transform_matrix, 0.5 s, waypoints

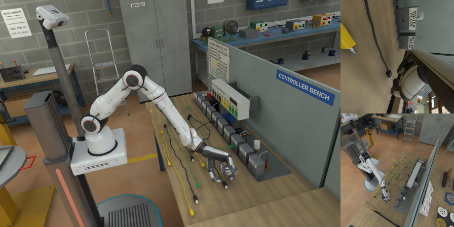R 649 -373 37, -5 -77 -64, 100 -5 -1, 10, tips 24 44 155, 25 90 157, 9 62 105, -14 57 93, -30 55 85. Base. Camera 278 -1170 912, 15 87 -47, 97 -22 -11
matrix: 0.029 0.998 -0.047 0.649 0.636 -0.054 -0.770 -0.373 -0.771 -0.008 -0.636 0.037; gripper: 0.010; thumb: 0.024 0.044 0.155; index: 0.025 0.090 0.157; middle: 0.009 0.062 0.105; ring: -0.014 0.057 0.093; little: -0.030 0.055 0.085
base: 0.000 0.000 0.000

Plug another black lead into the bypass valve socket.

matrix: 0.035 0.998 -0.046 0.649 0.621 -0.058 -0.782 -0.373 -0.783 -0.001 -0.622 0.006; gripper: 0.011; thumb: 0.024 0.043 0.155; index: 0.024 0.090 0.157; middle: 0.009 0.062 0.104
